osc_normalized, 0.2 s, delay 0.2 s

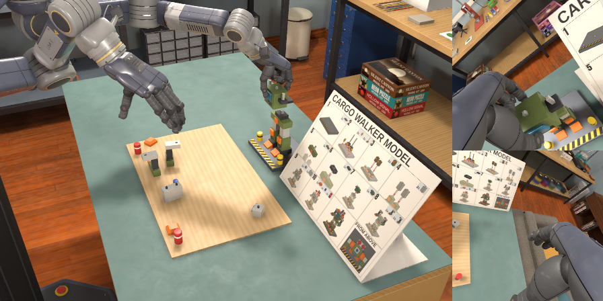R 483 -61 411, 0 0 -100, 100 0 0, 96, tips 15 -12 123, 21 106 124, 4 106 125, -13 107 122, -28 104 102. L 656 429 227, 0 -1 -100, -81 -59 1, 29, tips 15 -15 124, 15 -75 126, 6 -45 63, -10 -42 56, -22 -42 51. Base. Camera 827 -809 914, -20 78 -59, 97 25 -1

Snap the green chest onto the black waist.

[0.000, 0.000, 0.000, 0.000, 0.000, 0.000, -1.00, 0.000, 0.000, 0.000, 0.000, 0.000, 0.000, 0.000, 0.000, 0.000, 0.000, 0.000, 0.000, 0.000, 0.000, 0.000, 0.013, 0.014, -0.066, 0.000, 0.000, 0.000, 0.71, 0.000, 0.000, 0.000, 0.000, 0.000, 0.000, 0.000, 0.000, 0.000, 0.000, 0.000, 0.000, 0.000, 0.000, 0.000, 0.000, 0.000, 0.000]
